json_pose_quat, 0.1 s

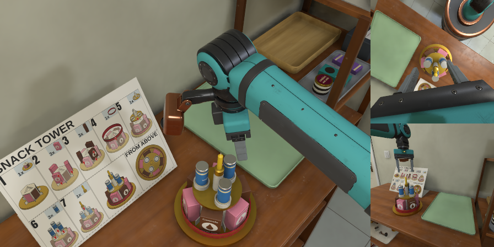R 617 -45 297, -13 -15 -98, -76 65 0, 70. Camera 305 364 918, 51 -42 -75, -64 -77 -1
{"arm": {"position": [0.617, -0.045, 0.297], "rotation": [0.092, 0.419, -0.902, 0.043], "gripper": 0.070}}

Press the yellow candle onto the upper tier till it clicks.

{"arm": {"position": [0.584, -0.084, 0.315], "rotation": [0.094, 0.419, -0.902, 0.043]}}
